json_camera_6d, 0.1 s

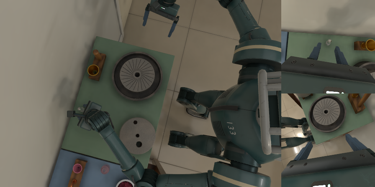R 73 -283 914, -22 61 77, -90 -42 7, 110. L -255 82 935, -51 -8 86, 40 -90 16, 45. Base. Camera 1796, 1 -16 -99
{"right": {"position": [0.073, -0.283, 0.914], "rotation": [-0.367, 0.675, -0.640, -0.904, -0.421, 0.074], "gripper": 0.110}, "left": {"position": [-0.255, 0.082, 0.935], "rotation": [-0.760, -0.426, -0.491, 0.404, -0.901, 0.155], "gripper": 0.045}, "base": [0.000, 0.000, 0.000]}

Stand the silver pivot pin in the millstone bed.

{"right": {"position": [0.074, -0.287, 0.917], "rotation": [-0.359, 0.689, -0.629, -0.910, -0.410, 0.071], "gripper": 0.110}, "left": {"position": [-0.259, 0.081, 0.942], "rotation": [-0.757, -0.425, -0.496, 0.405, -0.901, 0.153], "gripper": 0.045}, "base": [0.000, 0.000, 0.000]}
